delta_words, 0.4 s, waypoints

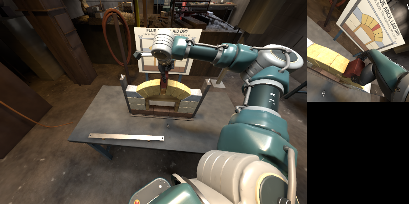R 61 326 473, 18 98 -1, 9 0 100, 51, tips 15 15 125, 24 81 125, 7 81 125, -10 43 56, -22 41 51. Base. Camera 681, 0 75 66, 100 0 0

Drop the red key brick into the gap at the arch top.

R down 38 tipaway 0 close 15t504540488i498478496m499479495r500500500l501499500 B500499500
